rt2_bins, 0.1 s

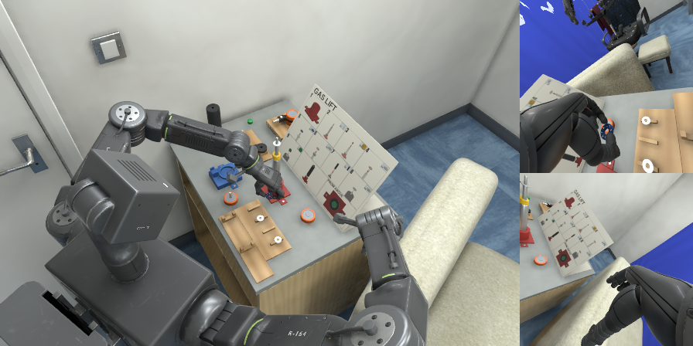R 466 -326 1046, 0 0 -100, 100 0 0, 81, tips 13 -10 103, 18 89 104, 3 90 105, -11 90 102, -24 88 86. L 515 -3 899, -1 -2 -100, -31 95 -1, 10, tips 15 -23 91, 15 -53 92, 5 -37 56, -8 -35 50, -18 -34 46. Base. Camera -88 -389 1865, 53 37 -77, 56 -83 -1

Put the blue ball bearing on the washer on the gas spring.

0 128 128 128 128 128 128 0 128 128 128 128 128 128 128 128 128 128 128 128 128 128 128 132 130 147 128 129 138 255 128 128 128 128 128 128 128 128 127 128 128 128 128 128 127 128 128 128
